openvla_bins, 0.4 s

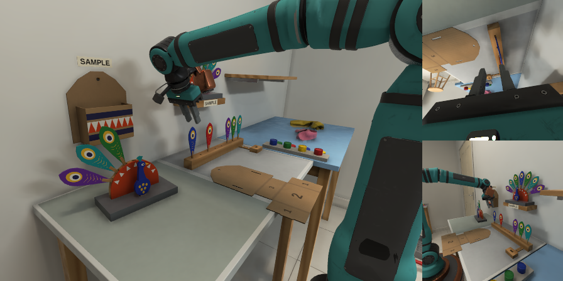R -63 -75 763, 25 73 63, -81 -20 55, 30. Camera 1150, 4 -96 -29

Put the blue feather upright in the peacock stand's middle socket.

125 129 146 129 127 127 68
